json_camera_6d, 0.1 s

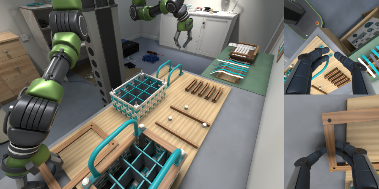R -285 252 419, 3 78 63, 64 -50 59, 20, tips 0 -20 146, 12 17 147, -12 17 147. L 246 -307 854, 2 77 64, 100 -4 1, 12, tips 0 15 145, 12 -14 147, -12 -14 146. Base. Camera 1273, -3 -77 -64
{"right": {"position": [-0.285, 0.252, 0.419], "rotation": [-0.771, -0.386, 0.506, 0.636, -0.500, 0.587], "gripper": 0.020, "thumb": [0.000, -0.020, 0.146], "index": [0.012, 0.017, 0.147], "middle": [-0.012, 0.017, 0.147]}, "left": {"position": [0.246, -0.307, 0.854], "rotation": [-0.033, -0.638, 0.770, 0.999, -0.040, 0.010], "gripper": 0.012, "thumb": [0.000, 0.015, 0.145], "index": [0.012, -0.014, 0.147], "middle": [-0.012, -0.014, 0.146]}, "base": [0.000, 0.000, 0.000]}

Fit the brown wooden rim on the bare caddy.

{"right": {"position": [-0.285, 0.252, 0.419], "rotation": [-0.771, -0.386, 0.506, 0.636, -0.500, 0.587], "gripper": 0.002, "thumb": [0.000, 0.007, 0.133], "index": [0.012, -0.003, 0.138], "middle": [-0.012, -0.002, 0.138]}, "left": {"position": [0.246, -0.307, 0.853], "rotation": [-0.033, -0.637, 0.770, 0.999, -0.040, 0.011], "gripper": 0.012, "thumb": [0.000, 0.015, 0.145], "index": [0.012, -0.014, 0.147], "middle": [-0.012, -0.014, 0.147]}, "base": [0.000, 0.000, 0.000]}
